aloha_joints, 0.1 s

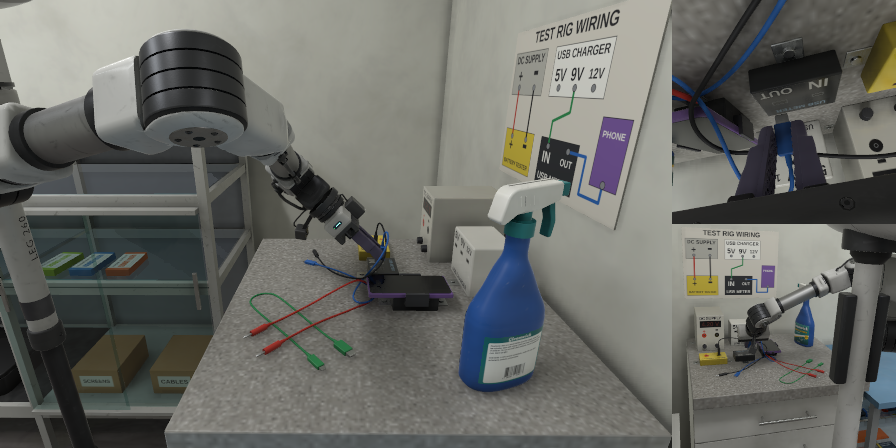R joints 19 107 -111 114 -131 72 -72, 774 250 64, 72 2 -69, -4 100 -1, 15. Torso joints 664. Base. Camera 737 -463 373, -6 94 -34, 100 6 0
[0.333, 1.869, -1.933, 1.996, -2.295, 1.254, -1.264, 0.13, 0.664, 0.000, 0.000, 0.000]

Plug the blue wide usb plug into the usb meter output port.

[0.324, 1.855, -1.948, 1.991, -2.313, 1.254, -1.253, 0.00, 0.664, 0.000, 0.000, 0.000]
